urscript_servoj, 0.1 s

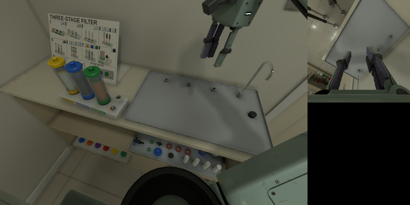R joints 61 115 -59 94 -55 115 -77, 635 -36 1120, -4 5 -100, 80 60 0, 42. Torso joints 602. Base. Head 18 49. Camera 230 24 1328, 62 20 -75, 31 -95 0
servoj([1.0561, 2.0153, -1.0278, 1.6353, -0.9652, 2.0088, -1.3513])
rq_move(166)
set_torso([0.602])
set_base([0.000, 0.000, 0.0000])
set_head([0.3131, 0.8548])

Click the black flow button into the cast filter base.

servoj([1.1658, 2.0291, -1.0716, 1.5446, -1.0007, 2.0138, -1.4392])
set_torso([0.601])
set_head([0.3123, 0.8536])
